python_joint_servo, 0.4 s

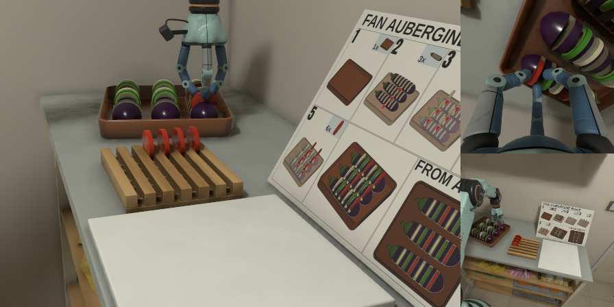R joints -13 50 63 -5 62 -64, 614 125 80, -1 -6 -100, 19 98 -6, 23, tips 0 -20 147, 17 10 146, -17 10 146. Torso joints 289. Base. Camera 246 -970 346, 34 88 -33, 93 -36 2
arm.servo_j([-0.218, 0.876, 1.092, -0.089, 1.084, -1.117])
arm.gripper.move(0.023)
arm.move_thumb(0.000, -0.020, 0.147)
arm.move_index(0.017, 0.010, 0.146)
arm.move_middle(-0.017, 0.010, 0.146)
torso.move(0.289)
base.move(0.000, 0.000, 0.000)

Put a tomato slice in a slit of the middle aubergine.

arm.servo_j([-0.172, 0.748, 1.272, -0.076, 1.033, -0.933])
arm.gripper.move(0.025)
arm.move_index(0.018, 0.011, 0.146)
arm.move_middle(-0.018, 0.011, 0.146)
